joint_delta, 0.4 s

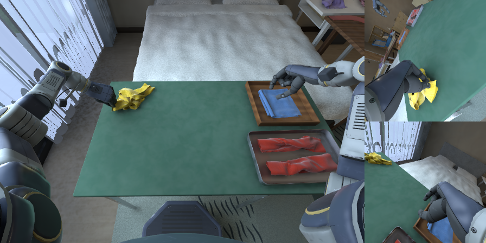R joints 64 49 -41 92 69 -90 -14, 482 -332 1044, 5 28 -96, 94 31 14, 16, tips 15 25 124, 15 69 126, 7 43 74, -10 40 66, -22 39 59. L joints 37 70 -82 20 115 -84 -128, 572 335 857, 24 -6 -97, 18 98 -2, 0, tips 15 -42 126, 16 -54 126, 6 -44 63, -10 -41 57, -22 -42 51. Torso joints 609. Base. Head 0 57. Camera 72 0 1462, 56 0 -83, 0 -100 0

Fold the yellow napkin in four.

R500500500500500500500499t500499500i500500500m500500500r500500500l500500500 L524506501553494498546500t503470487i506531485m500500500r500499499l500501500 B500500500
